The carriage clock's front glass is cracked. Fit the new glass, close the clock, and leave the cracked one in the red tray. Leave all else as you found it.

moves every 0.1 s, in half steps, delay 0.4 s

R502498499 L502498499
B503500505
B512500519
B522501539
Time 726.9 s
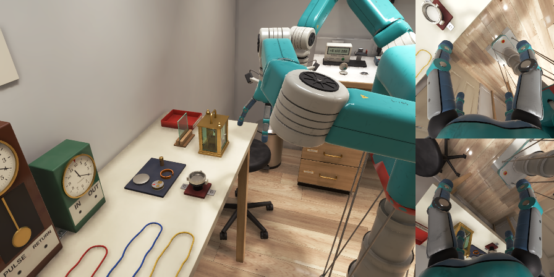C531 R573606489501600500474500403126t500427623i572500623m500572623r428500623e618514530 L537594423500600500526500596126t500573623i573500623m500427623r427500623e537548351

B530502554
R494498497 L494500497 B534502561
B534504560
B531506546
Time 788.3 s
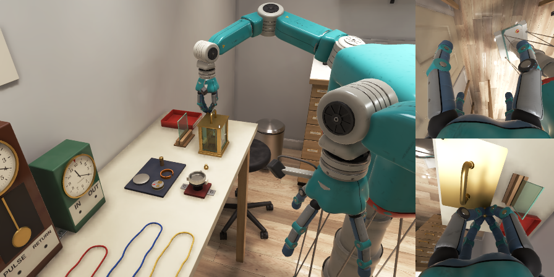C531 R496617499500600500429500570005t500491622i510500622m500510622r491500623e555545538 L544594330501600500460500592126t500573623i573500623m500427623r427500623e589544273

R502500503500430500500
hold
R502500503502496499500
hold
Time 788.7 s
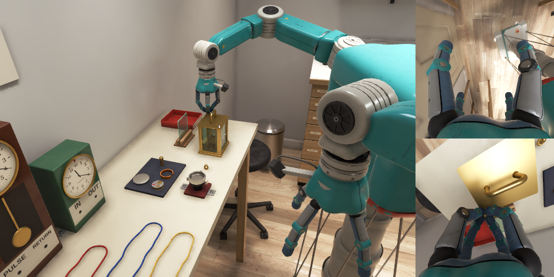C531 R496617499500600500401500490005t500491622i510500622m500510622r491500622e555547539 L544594330501600500460500592126t500573623i573500623m500427623r427500623e589544273

hold
R502498503500506500500t500508496i489500494m500488494r512500494
R502496503500516500500t500503499i496500498m500496498r504500498
R502492503500556500500t500499500i501500500m500501500r499500500
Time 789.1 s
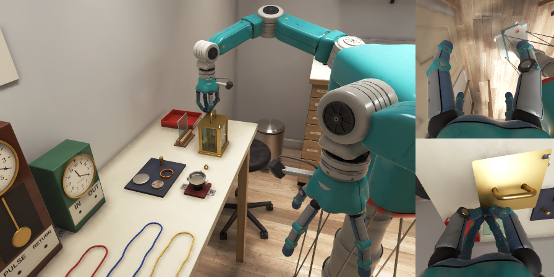C531 R496617499500600500405500469005t500491622i510500622m500510622r491500622e556547539 L544594330501600500460500592126t500573623i573500623m500427623r427500623e589544273

R502488503500596500500t500498500i502500500m500502500r497500500
R503488500500616500500t500497500i502500500m500502500r497500500
R502494499500618500500t500498500i501500499m500502500e497488492
R502498499500618500500m500501500
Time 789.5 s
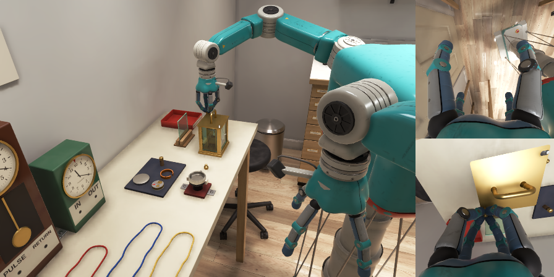C531 R496617499500600500402500478006t500491623i511500623m500511623r491500623e556547539 L544594330501600500460500592126t500573623i573500623m500427623r427500623e589544273

R502498499500618500500t500499500r499500500
R502496499498618501500t500498500i500500501r498500500e499490496
R500496500498618501500i501500501m500501500
R500496500500618500500
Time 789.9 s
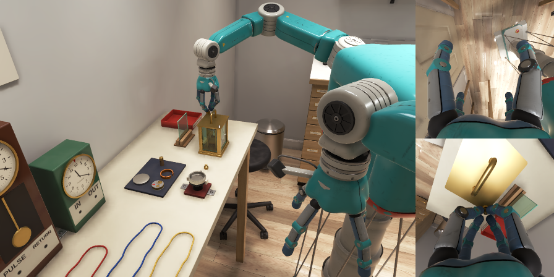C531 R497616499500600500413500550011t500488623i513500623m500513623r488500623e556545538 L544594331501600500460500592126t500573623i573500623m500427623r427500623e589544273

R502498499500618500500e499486493
R502498499500618500500
R503498500500618500500
R503498500498618501500
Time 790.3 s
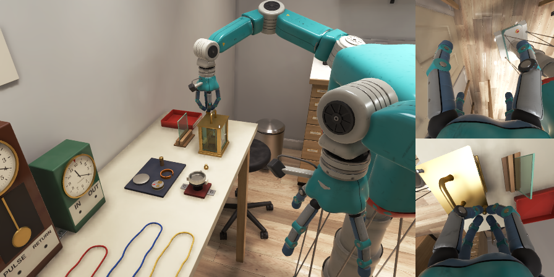C531 R497616499500600500484500599013t500487623i513500623m500513623r487500623e556543537 L544594330501600500460500592126t500573623i573500623m500427623r427500623e589544273

R501496502498618501500e499484493
R500496500500618500500
R502496499500618500500
R502498499500618500500
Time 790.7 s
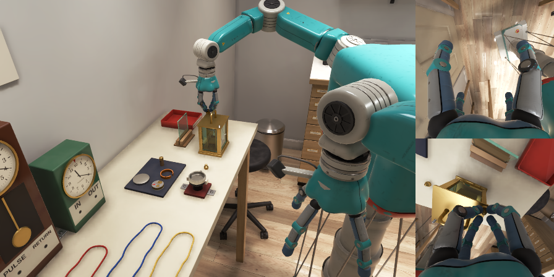C531 R497616499500600500574500567014t500486623i514500623m500514623r486500623e555541536 L544594330501600500460500592126t500573623i573500623m500427623r427500623e589544273

R501498502500618500500e499484488
R502498499500618500500
R502496499500618500500
R503500500498618501500
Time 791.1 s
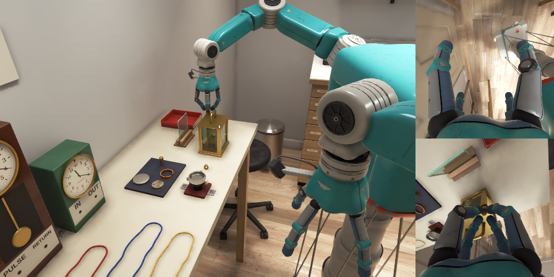C531 R497616499500600500599500486014t500486623i514500623m500514623r486500623e555538535 L544594330501600500460500592126t500573623i573500623m500427623r427500623e589544273

R501502502498618501500e497484487
R502504499500618500500
R500506497500610500500
R502504499500570500500
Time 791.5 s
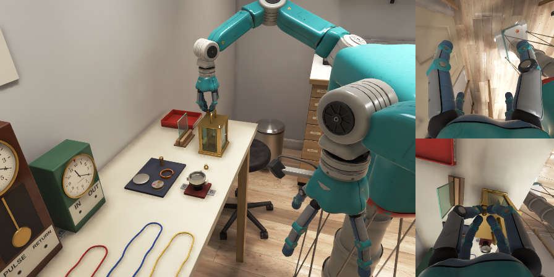C531 R497616499500600500561500421014t500486623i514500623m500514623r486500623e555535532 L544594330501600500460500592126t500573623i573500623m500427623r427500623e589544273

R501500502500526500500
hold
hold
R503496500500498500500t500504500i496500500m500497500r503500500
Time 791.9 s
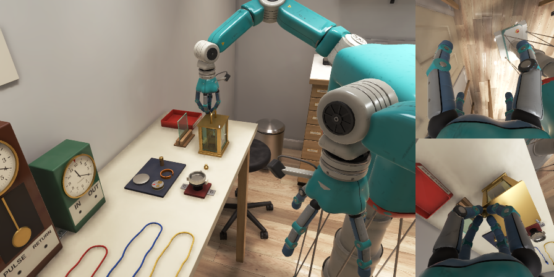C531 R497618499500600500473500404014t500486623i514500623m500514623r486500623e554532529 L544594330501600500460500592126t500573623i573500623m500427623r427500623e589544273

R501496502500496500500m500496500r504500500
R501498502500492500500t500504500i495500500
R503498500500484500500t500505500i499500500m500501500r504500500
R503498500500446500500t500502499i496500498m500497498r503500499
R502500499500404500500t500505497i491500495m500490495r509500495
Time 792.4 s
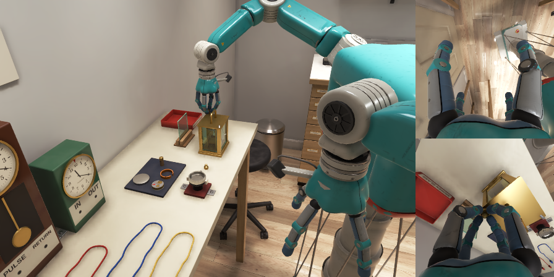C531 R497618499500600500468500405013t500487623i513500623m500514623r487500623e554531529 L544594330501600500460500592126t500573623i573500623m500427623r427500623e589544273

R502500499500386500500
R502500499500382500500t500506496i490500495m500489495r510500494e500514510
R503500500502382499500t500507496i490500495m500489495r510500495
R503500500502382499500t500508496i488500494m500489495r512500494
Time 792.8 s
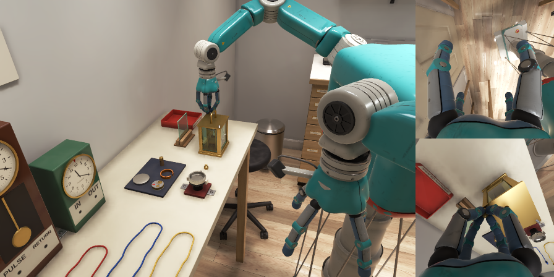C531 R497617499500600500488500401009t500491624i511500623m500513623r489500624e555532530 L544594330501600500460500592126t500573623i573500623m500427623r427500623e589544273

R503500500500382500500t500509495m500488493r513500493
R504500502500382500500t500510495i486500493m500487493r514500492
R504500502500382500500t500511494i485500492m500485492r516500491e502510506
R504500502500382500500
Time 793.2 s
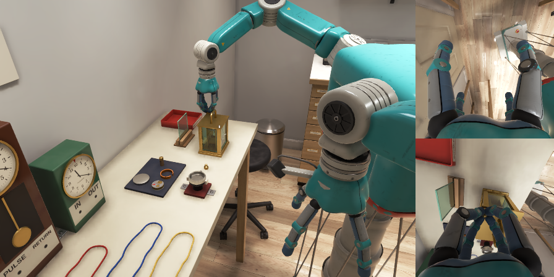C531 R496617499500600500568500426006t500491622i509500622m500510622r490500622e555535532 L544594330501600500460500592126t500573623i573500623m500427623r427500623e589544273

R504500502501384502500
R504500502503384500500
R504502502502382499500
R504502502502382499500e499512506
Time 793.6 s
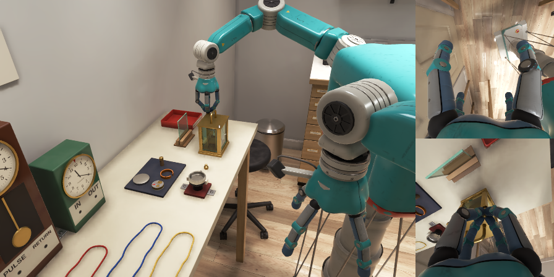C531 R496617499500600500600500506005t500491623i509500623m500510622r490500622e555539534 L544594330501600500460500592126t500573623i573500623m500427623r427500623e589544273

R505502504500382500500
R505502504500382500500
R505502504502382499500e501510504
R504502505502382499500
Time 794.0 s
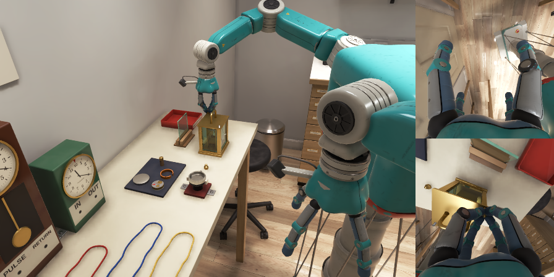C531 R496617499500600500559500581005t500491623i509500623m500510623r490500623e555542536 L544594330501600500460500592126t500573623i573500623m500427623r427500623e589544273

R504502505502382499500
R504502505502382499500
R504502505502382499500e500506503
R504502505502382499500
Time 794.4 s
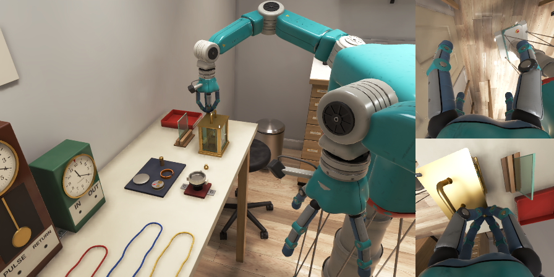C531 R496617499499600500475500597005t500491623i509500623m500510623r490500623e555544537 L544594330501600500460500592126t500573623i573500623m500427623r427500623e589544273

R504502505502382499500
R504502505502392499500
R504502505502432499500
hold
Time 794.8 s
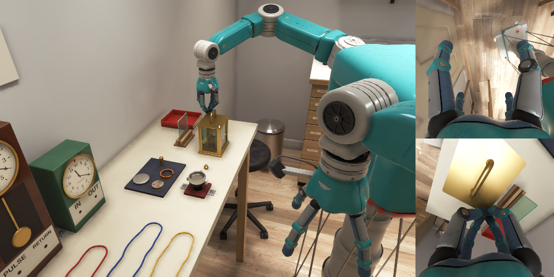C531 R496617499500600500409500542005t500491623i509500623m500510623r490500623e555546538 L544594330501600500460500592126t500573623i573500623m500427623r427500623e589544273

R502502503502496499500
hold
hold
R502500503500506500500t500508495i489499494m499489494r512499493
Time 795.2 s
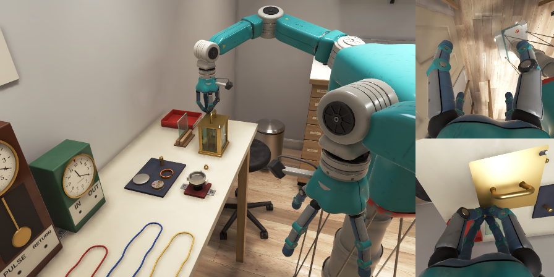C531 R496617499500600500404500471005t500491623i509500623m500510623r490500623e556548539 L544594330501600500460500592126t500573623i573500623m500427623r427500623e589544273

R502498503500516500500t500503498i496500498m500496498r504500498
R502494503500554500500t500499500i501500500m500501500r499500500e499490496
R502492503500594500500t500498500i502500500m500502500r498500500
R501492502500612500500t500496500i503500500m500503500r496500500
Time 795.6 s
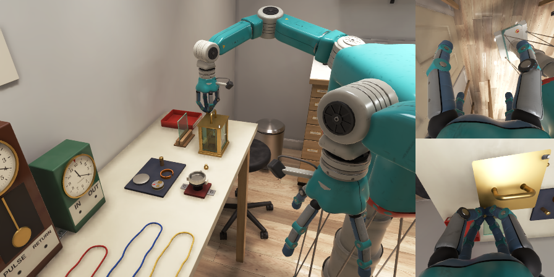C531 R496617499500600500405500469005t500491623i509500623m500510623r490500623e555548539 L544594330501600500460500592126t500573623i573500623m500427623r427500623e589544273

R501496502500614500500t500495500i503500499m500504499r495500500e499490496
R501498502500614500500t500495500i505500499m500504500r495500500
R502496499498614501500t500496500i505500499
R502496499498614501500i503500500e501486494
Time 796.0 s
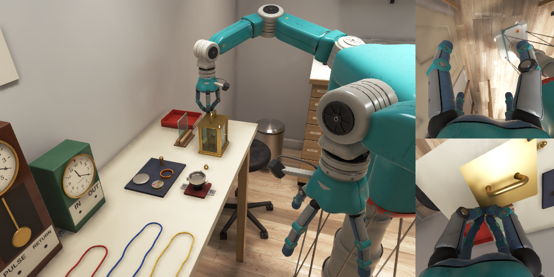C531 R497616499500600500400500506009t500490623i511500624m500512623r490500623e556546538 L544594330501600500460500592126t500573623i573500623m500427623r427500623e589544273

R502498499500614500500r499500501
R502498499500614500500
R500496500498614501500m500501500
R501496502498616501500
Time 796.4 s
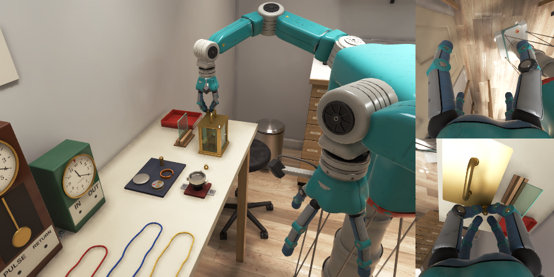C531 R497616499500600500439500580018t500485623i516500622m500515623r485500622e556545538 L544594330501600500460500592126t500573623i573500623m500427623r427500623e589544273

R503498500500616500500e499486493
R502498499500614500500
R502496499500614500500
R501496502500614500500
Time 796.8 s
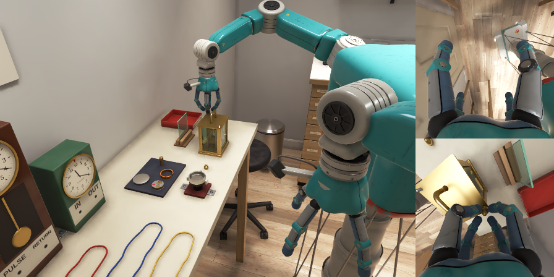C531 R496616499500600500520500598019t500484623i517500623m500516623r484500623e556542537 L544594330501600500460500592126t500573623i573500623m500427623r427500623e589544273

R501498502500614500500e498486491
R502498499500614500500
R500496497498614501500
R502498499498614501500e500484490
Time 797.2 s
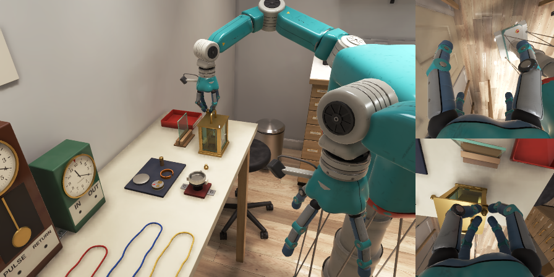C531 R497616499500600500588500548020t500484623i517500623m500517623r484500623e556540536 L544594330501600500460500592126t500573623i573500623m500427623r427500623e589544273

R503498500500614500500
R503496500500614500500
R500496500500614500500
R500498500500614500500
